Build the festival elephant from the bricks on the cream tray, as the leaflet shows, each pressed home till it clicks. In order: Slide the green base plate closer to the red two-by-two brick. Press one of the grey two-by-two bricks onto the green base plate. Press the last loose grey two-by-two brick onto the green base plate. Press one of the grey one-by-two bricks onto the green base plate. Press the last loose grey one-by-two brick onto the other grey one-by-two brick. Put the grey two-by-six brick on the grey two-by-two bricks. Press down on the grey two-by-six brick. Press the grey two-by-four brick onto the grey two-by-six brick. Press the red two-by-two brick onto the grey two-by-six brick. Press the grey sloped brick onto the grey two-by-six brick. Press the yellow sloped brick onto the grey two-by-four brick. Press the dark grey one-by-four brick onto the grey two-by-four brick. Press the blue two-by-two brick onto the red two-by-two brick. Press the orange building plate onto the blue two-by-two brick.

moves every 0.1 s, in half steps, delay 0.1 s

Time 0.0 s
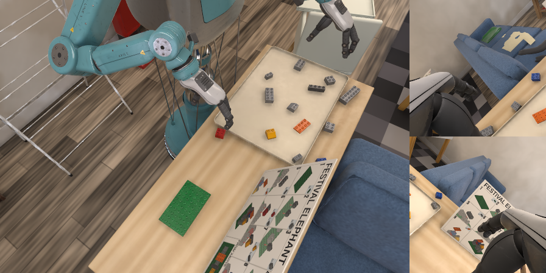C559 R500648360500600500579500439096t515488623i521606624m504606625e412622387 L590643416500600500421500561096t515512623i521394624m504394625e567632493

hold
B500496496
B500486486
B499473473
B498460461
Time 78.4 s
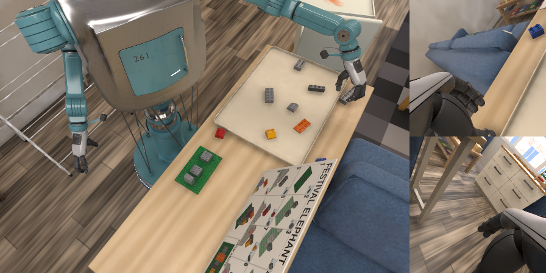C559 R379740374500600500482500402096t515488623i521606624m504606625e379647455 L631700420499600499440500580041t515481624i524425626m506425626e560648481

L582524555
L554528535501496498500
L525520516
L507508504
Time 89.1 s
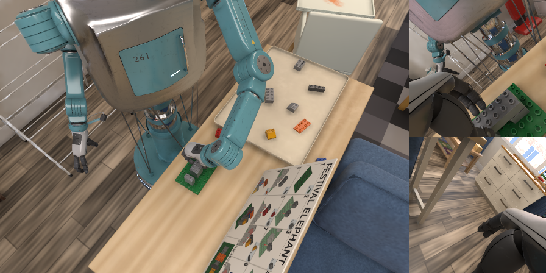C559 R379740374500600500482500402096t515488623i521606624m504606625e379647455 L489705350499600500584500446031t515478625i524432625m506432625e532649398

L502484501t500503500i500494500
L510470509500502500500m500496500
L518460516500504500500
L515472513500504500500t501499500
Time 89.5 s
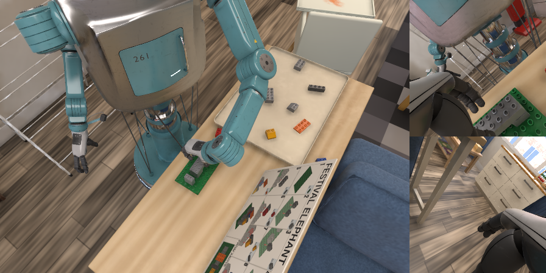C559 R379740374500600500482500402096t515488623i521606624m504606625e379647455 L490700351499600500584500445040t514482625i524426625m506426625e534648399

L505490506
hold
hold
L492512491498498501500
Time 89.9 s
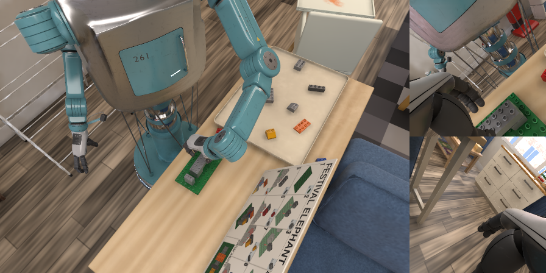C559 R379740374500600500482500402096t515488623i521606624m504606625e379647455 L491698352499600500583500444040t515481624i524426625m506426625e537647400

L486520485496496501500
L489518488
L497510495
hold
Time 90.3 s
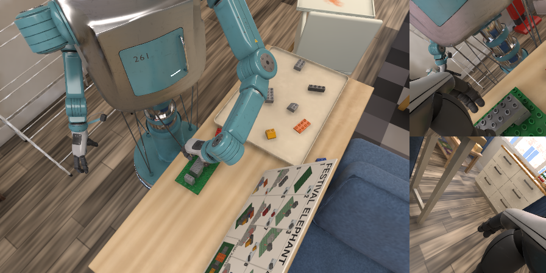C559 R379740374500600500482500402096t515488623i521606624m504606625e379647455 L489701350499600498584500446040t515481624i524426625m506426625e535648399

hold
hold
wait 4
L511500518502500501500t500494500i500506500m500505500
L525500536t500488500i500511500m500511500
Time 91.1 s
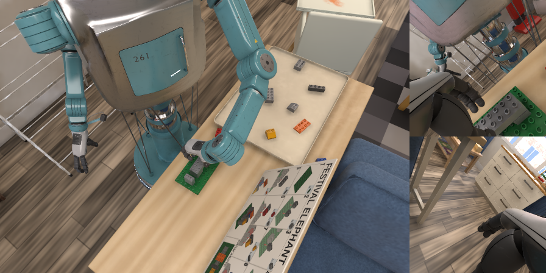C559 R379740374500600500482500402096t515488623i521606624m504606625e379647455 L490701351499600498584500446037t515479625i524427625m506427625e536649400

L531500544502502499500t500488500i500512500m500511500
L528500539t500489500i500511500m500511500
L516500523502502499500t500494498i500504499m500503499
L506502508t500499500i500502500m500501500
